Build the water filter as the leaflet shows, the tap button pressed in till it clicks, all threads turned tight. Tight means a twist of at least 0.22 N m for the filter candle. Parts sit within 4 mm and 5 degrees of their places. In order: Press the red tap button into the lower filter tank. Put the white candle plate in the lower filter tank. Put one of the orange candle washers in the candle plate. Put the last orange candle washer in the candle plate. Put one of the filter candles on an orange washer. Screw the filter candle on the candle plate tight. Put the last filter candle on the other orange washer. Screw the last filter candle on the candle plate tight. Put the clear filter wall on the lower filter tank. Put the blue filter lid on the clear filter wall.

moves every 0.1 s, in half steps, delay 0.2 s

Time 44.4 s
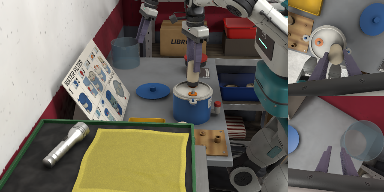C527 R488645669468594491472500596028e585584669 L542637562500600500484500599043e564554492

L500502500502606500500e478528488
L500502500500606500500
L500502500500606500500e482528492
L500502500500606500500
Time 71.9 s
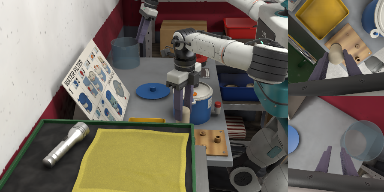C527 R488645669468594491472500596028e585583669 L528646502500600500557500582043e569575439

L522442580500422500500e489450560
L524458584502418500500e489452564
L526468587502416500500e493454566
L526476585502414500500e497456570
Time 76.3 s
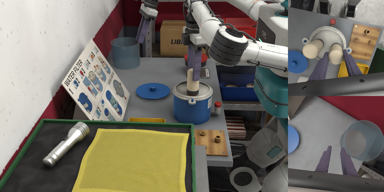C527 R488645669468594491472500596028e585584669 L540637544500600500502500400043e552580471

L500502500500578500500
L500502500500550500500
L500502500500524500500
Le502494498
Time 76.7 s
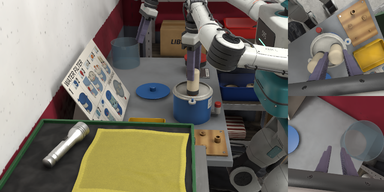C527 R488645669468594491472500596028e585583669 L540637544500600500446500416043e550584471

hold
hold
L500502500500500500510
hold
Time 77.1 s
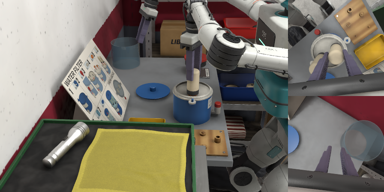C527 R488645669468594491472500596028e585584669 L540637544500600500443500418043e551583471

hold
L500502500
L500500500500494500500
L500500500500466500500
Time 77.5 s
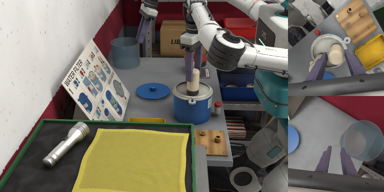C527 R488645669468594491472500596028e585584669 L540637544500600500443500418053e551583471

L500500500500434500500
L500500500500408500500
L500498500500392500500e506478498
L500500500500388500500
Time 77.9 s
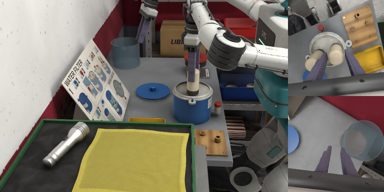C527 R488645669468594491472500596028e585584669 L540637544500600500485500401053e551582471

L500500500500386500500e508476498
L500500500500386500500
L500498500500386500500
L500500500500386500500e508476502
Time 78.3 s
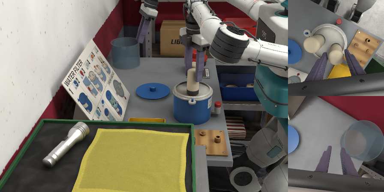C527 R488645669468594491472500596028e585584669 L540637544500600500566500424053e553577470

L500500500500386500500
L500500500500388500500e510474502
L500500500500388498500
L500500500500386498500e512474502
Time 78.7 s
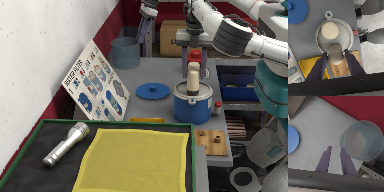C527 R488645669468594491472500596028e585583669 L540637544499600500600501501053e555572470

L500500500500386500500
L500500500500386500500
L500500500500386500500e514472504
L500500500500386500500
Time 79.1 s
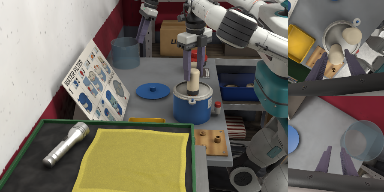C527 R488645669468594491472500596028e585584669 L540637544500600500563500577053e557567471

L500500500500388500500e518468506
L500500500500388500500
L500498500500386500500
L502500500502386500500e520468510
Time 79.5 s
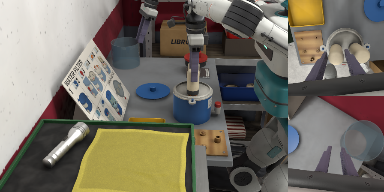C527 R488645669468594491472500596028e585583669 L540637544500600500482500598053e561560473

L500500500502392500500
L500500500500418500500
L500500502500448500485
L500500502500476500500
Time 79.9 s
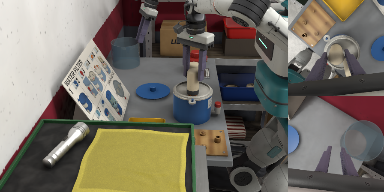C527 R488645669468594491472500596028e585583669 L540637544500600500418500558053e565554475

L500500500500494500500
L500500498
hold
hold
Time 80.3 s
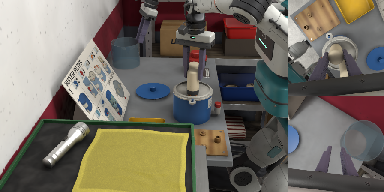C527 R488645669468594491472500596028e585583669 L540637544500600500413500548043e565553475

L500500498500506500500e504496502
L500500498500534500500
L500500498500566500500
L500500498500592500500e482526488
L500500500500606500500
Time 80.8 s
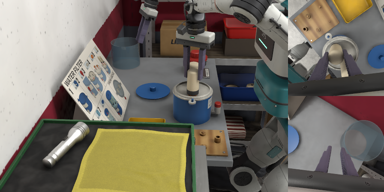C527 R488645669468594491472500596028e585584669 L540637544500600500423500563043e564555474

L500500500500612500500e480530490
L500500500500614500500
L500500500500614500500
L500500500500614500500e486528494
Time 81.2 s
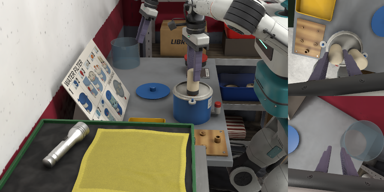C527 R488645669468594491472500596028e585583669 L540637544500600500493500600043e560562472

L500500500500614500500
L500500500500614500500e488526496
L500500500500614500500
L500500500500614500500e488524498
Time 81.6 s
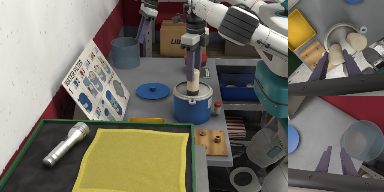C527 R488645669468594491472500596028e585584669 L540637544500600500572500570043e557568471

L500500502500614500500
L500500502500614500500
L500500500500612500500e492520500
L500500500500612500500
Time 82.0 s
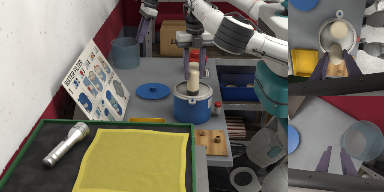C527 R488645669468594491472500596028e585583669 L540637544500600500599500490043e554574470

L502500500500614500500
L502500500500614500500e494520500
L500500500500614500500
L500500500500614500500e494518502
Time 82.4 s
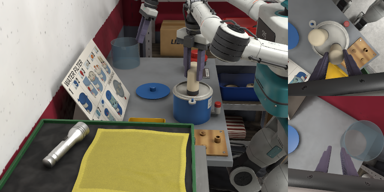C527 R488645669468594491472500596028e585583669 L540637544500600500557500418043e552579471

L500500500500614500500
L500500500500610500500
L500500500500582500500e498510500
L500500500500552500500
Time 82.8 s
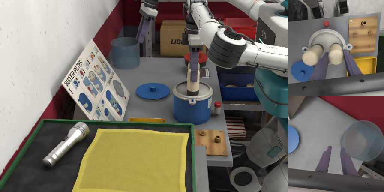C527 R488645669468594491472500596028e585583669 L540638544500600500474500403043e551584471

L500500500500526500500
hold
hold
L500500500500500500510
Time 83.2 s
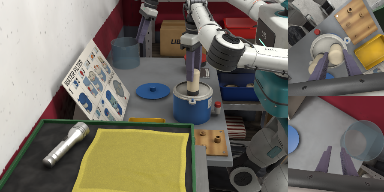C527 R488645669468594491472500596028e585584669 L540638544500600500443500418043e551584471

hold
hold
hold
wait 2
L500500500500494500500
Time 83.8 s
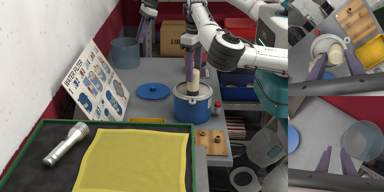C527 R488645669468594491472500596028e585584669 L540638544500600500443500418053e551584471

L500500500500466500500
L500500500500434500500
L500500500500408500500e506480496
L500498500500392500500
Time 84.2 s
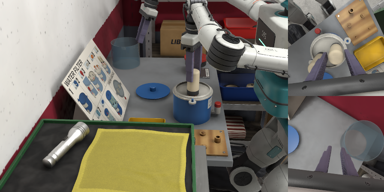C527 R488645669468594491472500596028e585584669 L540638544500600500459500409053e551583471

L500498498500388500500
L500500500500386500500e506482496
L500500500500386500500
L500500500500386500500e508476498
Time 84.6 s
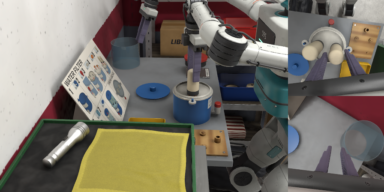C527 R488645669468594491472500596028e585583669 L540637544500600500538500407053e552579471

L500500500500386500500
L500500500500388500500
L502500500500388500500e510476502
L500500500500386500500
